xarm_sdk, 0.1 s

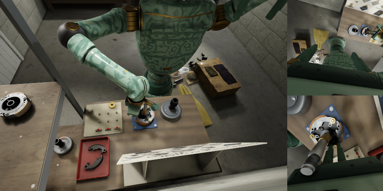R 476 -245 915, 0 0 -100, 93 -37 0, 13. L 374 139 1322, 3 -1 -100, 0 -100 1, 110. Base. Camera 781 -286 1527, -55 12 -83, 14 99 6
right.set_servo_cartesian([475.6, -245.0, 914.7, -180.0, 0.0, 68.2])
right.set_gripper_position(100)
left.set_servo_cartesian([373.7, 138.6, 1321.7, 179.6, -1.5, 0.2])
left.set_gripper_position(850)
base.move(0.0, 0.0, 0.0)

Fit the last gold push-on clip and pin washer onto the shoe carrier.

right.set_servo_cartesian([476.0, -245.0, 909.1, -180.0, -0.1, 68.2])
right.set_gripper_position(0)
left.set_servo_cartesian([373.6, 138.7, 1321.7, 179.6, -1.5, 0.2])
